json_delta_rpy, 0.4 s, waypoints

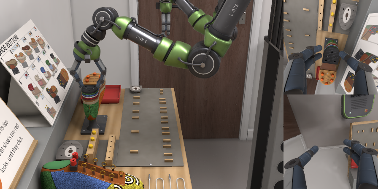R 306 -491 242, 0 0 -100, 3 100 0, 65, tips 0 -41 145, 12 41 147, -12 40 147. L 607 101 213, -1 -2 -100, 100 6 -1, 44, tips 0 31 146, 12 -30 146, -12 -30 147. Base. Camera 424 1307 710, 0 -91 -41, -100 1 -1

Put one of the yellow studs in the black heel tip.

{"right": {"position": {"x": -0.3, "y": 0.8, "z": 0.4}, "thumb": {"thumb_x": 0.0, "thumb_y": -0.1, "thumb_z": 0.0}, "index": {"index_x": 0.0, "index_y": -0.7, "index_z": -0.2}, "middle": {"middle_x": 0.0, "middle_y": 0.3, "middle_z": 0.0}}, "left": {"position": {"x": -10.8, "y": 62.1, "z": -68.0}, "rotation": {"roll": 0.4, "pitch": 1.6, "yaw": 14.1}, "grip": 0.22, "thumb": {"thumb_x": 0.0, "thumb_y": -10.1, "thumb_z": -1.0}, "index": {"index_x": 0.0, "index_y": 8.9, "index_z": 0.0}, "middle": {"middle_x": 0.0, "middle_y": 9.4, "middle_z": 0.0}}, "base": {"forward": -0.1, "left": 0.0, "turn_left": 0.0}}
